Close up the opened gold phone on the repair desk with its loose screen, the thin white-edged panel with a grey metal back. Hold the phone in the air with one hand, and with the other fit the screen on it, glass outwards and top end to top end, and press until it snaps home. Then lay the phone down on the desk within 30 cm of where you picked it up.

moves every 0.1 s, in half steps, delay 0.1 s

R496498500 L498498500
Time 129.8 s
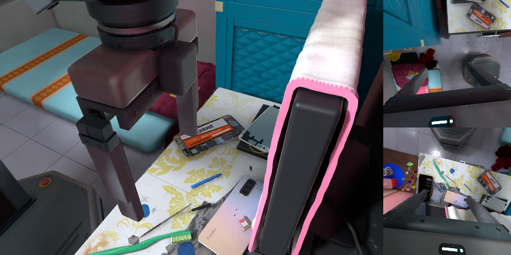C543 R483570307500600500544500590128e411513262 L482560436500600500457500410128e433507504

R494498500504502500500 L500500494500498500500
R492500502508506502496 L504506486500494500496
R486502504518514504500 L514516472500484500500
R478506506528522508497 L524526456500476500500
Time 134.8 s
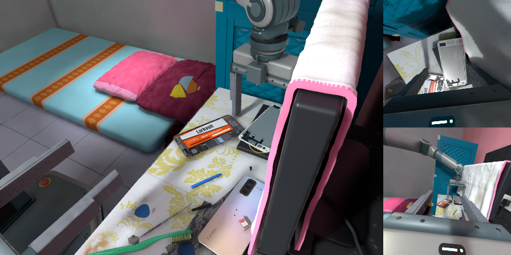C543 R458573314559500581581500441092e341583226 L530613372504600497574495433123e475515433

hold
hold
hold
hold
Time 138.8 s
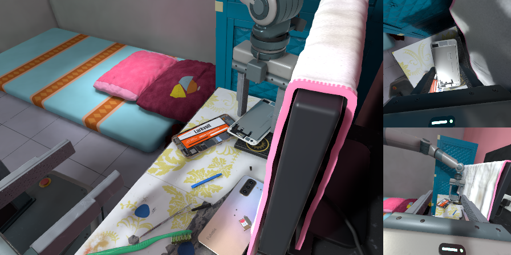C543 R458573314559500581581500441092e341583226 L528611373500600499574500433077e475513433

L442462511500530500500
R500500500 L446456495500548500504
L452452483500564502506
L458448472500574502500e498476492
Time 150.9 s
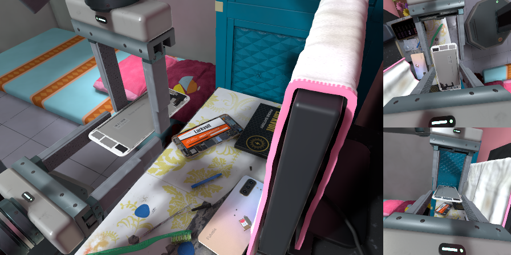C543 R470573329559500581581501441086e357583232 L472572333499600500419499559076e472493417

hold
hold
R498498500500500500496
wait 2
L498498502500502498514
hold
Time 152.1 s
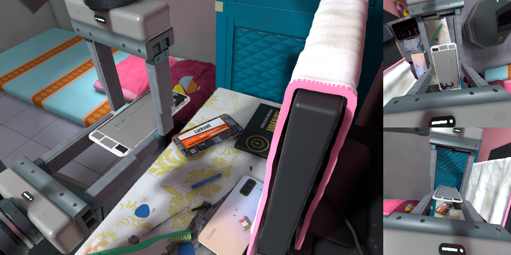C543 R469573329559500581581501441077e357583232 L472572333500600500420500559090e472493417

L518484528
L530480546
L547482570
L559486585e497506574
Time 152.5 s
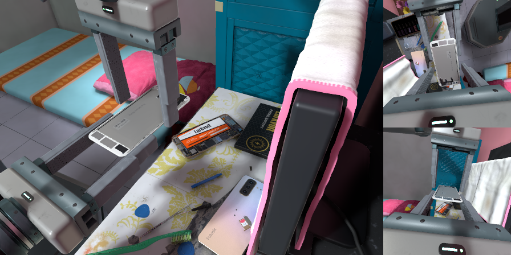C543 R469573329559500581581501441077e357583232 L475570337500600500420500559090e472493421

R500498502506500508500 L567498597500504500500e497514580
R498498502514500518500 L569512599502510500500e497524580
R498498500530500540500 L563538589502518500500e499534570
R498498500545500560500 L557562577500524500500
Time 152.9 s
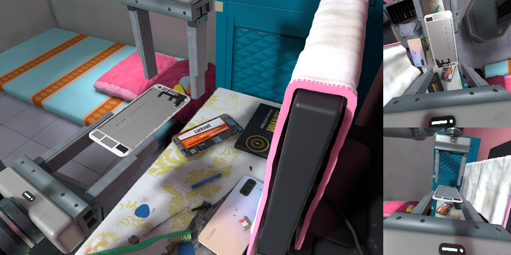C543 R470573329559500581581506442077e357582232 L486569352500600500421500561090e471495435

R498498500559500581500 L547588558500530498500
R498496500569500595500 L538604544500532498500
R498498500575500605500 L530616532500534498500e510566510
R498498500577500607500 L526618526500534498500e510564502
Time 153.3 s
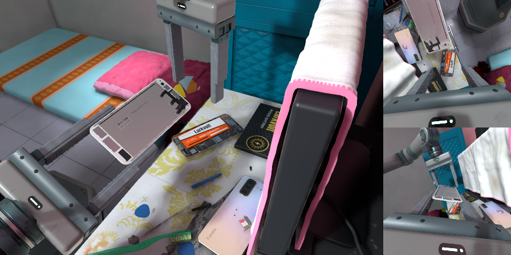C543 R470573329559500581567556451077e358578229 L495582363500600500432500573090e471504444

R498498500577500609500 L520606522500530498500e508556500
R498498500577500609500 L516588518500526498500e506546498
R498498500579500609500 L512560512500518498500
R498498500579500609500 L506536508
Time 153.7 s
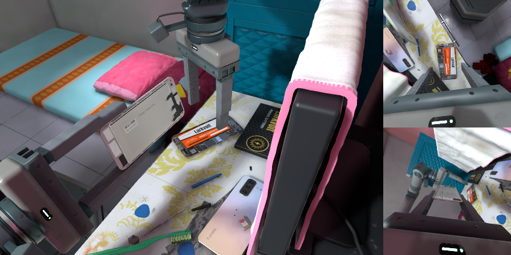C543 R470573329559500581516598489077e360570226 L499601367500600500446500584090e473513445

R498498500579500607500 L502516504
R498498500577500607500 L498504502500502500500
R498498500571500599500 L498500500
R498498500563500587500
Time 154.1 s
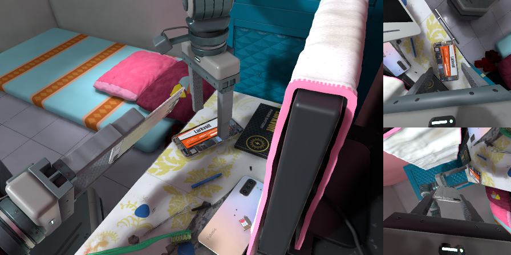C543 R470573329559500581454583533077e362565224 L500606368501600500450500587090e473516445

R498498500547500566500
R498498500532500546500
R498496500518500526500
hold
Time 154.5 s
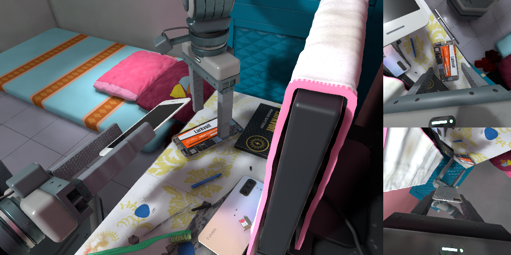C543 R470573329559500581427542553077e363561223 L501606368500600500450500587090e473516445

hold
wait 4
R498498498
L498498498
hold
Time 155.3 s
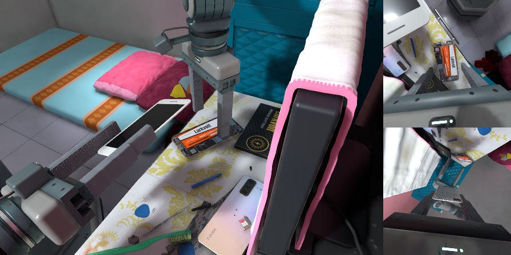C543 R470573329559500581424536555077e363560223 L501606368500600500450500587090e473516445

hold
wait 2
L498504502
L496512502
L496526502
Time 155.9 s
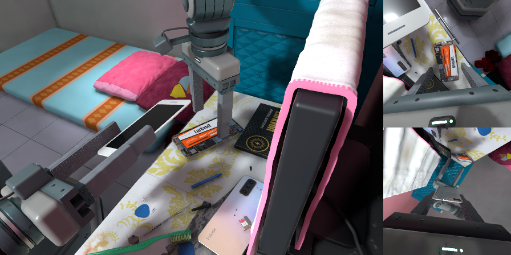C543 R470573329559500581425536555077e363560223 L501606367500600500450500587090e473516445

L496534502500498500500
L498538502
L498536502
L498528502
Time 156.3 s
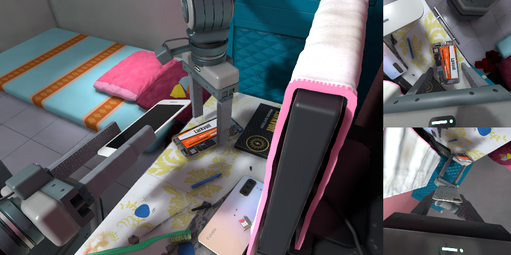C543 R470573329559500581425536555077e363560223 L500612368500600500450500586090e473519444

L498520500
R496496500
L498506500
hold
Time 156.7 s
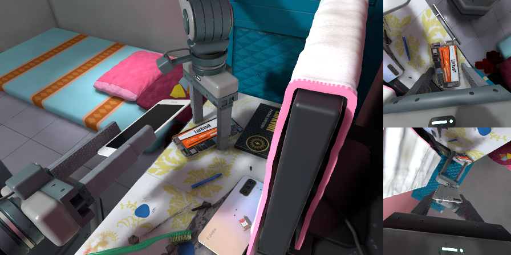C543 R470573329559500581424536555077e363560223 L500616368500600500450500586090e473521444

R498498500 L498500500498500500482
hold
L498500502500500500500
hold
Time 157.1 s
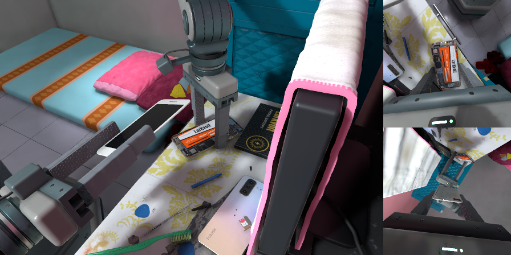C543 R469573329559500581425536555077e363560223 L500616368500600500450500586077e473522444

L498500500500500500494
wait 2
L498494500
L498486500
L496472498500498500500
L494456494500494500500
L488438486500484500500e500466492
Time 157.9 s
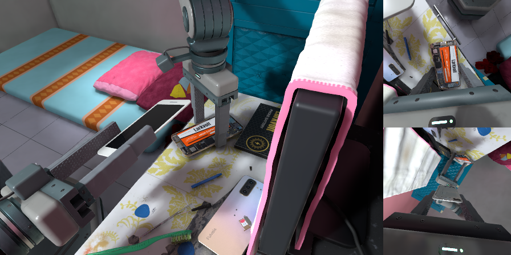C543 R470573329559500581424536555077e363560223 L500614367500600500449500586077e473521444

L480424480500476500500e500458488
L472410470500466502500e500450482
L466404462502458502500
L464404458502456502500
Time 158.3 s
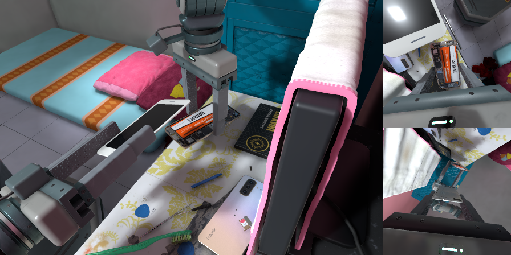C543 R470573329559500581425536555077e363560223 L497601364500600500437500577077e473514444

L462410456502460502500
L464422458500470500500
L468438462500480500500
L474458470500488500500
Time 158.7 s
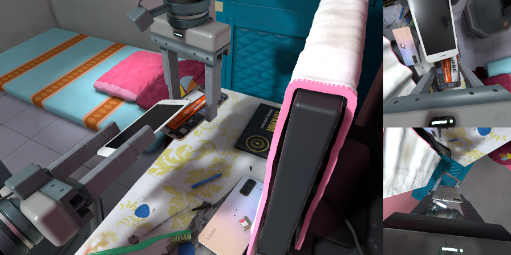C543 R469573329559500581425536555077e363560223 L491587357499600500421499561077e473506439

L482472478
hold
hold
hold
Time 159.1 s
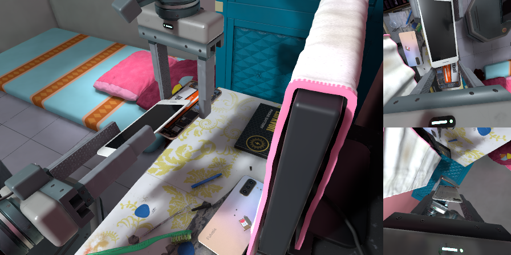C543 R469573329559500581424536555077e363560223 L488583353499600501419499558077e473503436

hold
R500498504
R504498508
R512498520
R520498534
R530500548
